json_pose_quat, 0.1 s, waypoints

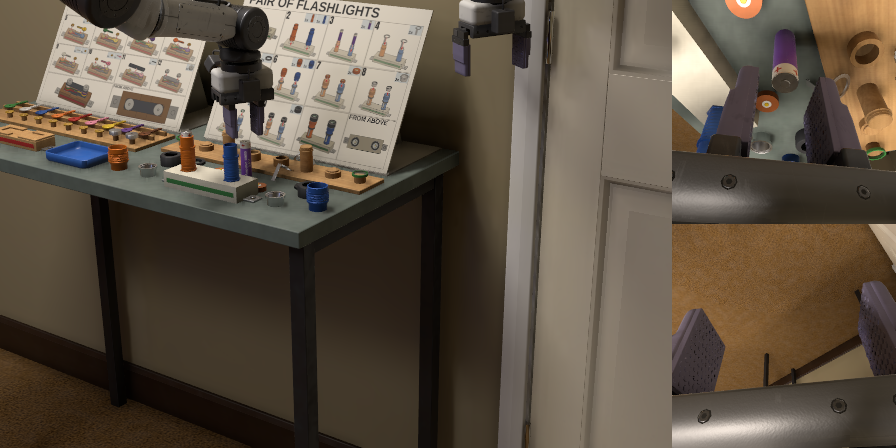R 103 -250 207, 0 -3 -100, 4 -100 3, 94. L 279 127 89, 0 0 -100, 10 -100 0, 34. Base. Camera -1505 541 609, 89 -29 -36, -31 -95 -1
{"right": {"position": [0.103, -0.250, 0.207], "rotation": [0.017, 1.000, 0.019, 0.000], "gripper": 0.094}, "left": {"position": [0.279, 0.127, 0.089], "rotation": [0.000, -0.999, -0.048, -0.001], "gripper": 0.034}, "base": [0.000, 0.000, 0.000]}

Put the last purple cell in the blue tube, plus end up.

{"right": {"rotation": [0.010, 1.000, 0.020, 0.002]}, "left": {"position": [0.280, 0.127, 0.074]}}
